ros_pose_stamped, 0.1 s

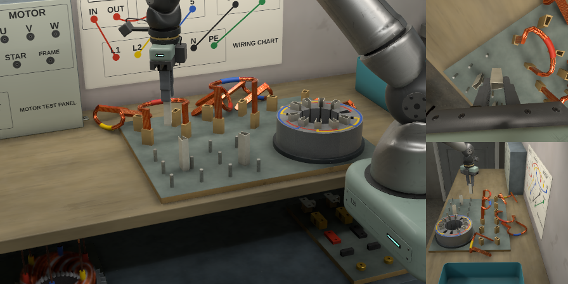R 376 -452 970, 0 0 -100, -45 -90 0, 22. Base. Camera 739 982 1532, -28 -86 -42, -95 32 -2
pose: {position: {x: 0.3760, y: -0.4516, z: 0.9698}, orientation: {x: 0.974, y: -0.229, z: 0.001, w: 0.001}}
gripper: {position: 0.0221}
base: {forward: 0.0000, left: 0.0000, turn_left: 0.000}

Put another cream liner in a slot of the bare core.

pose: {position: {x: 0.3514, y: -0.4495, z: 0.9838}, orientation: {x: 0.952, y: -0.305, z: 0.000, w: 0.001}}
gripper: {position: 0.0200}
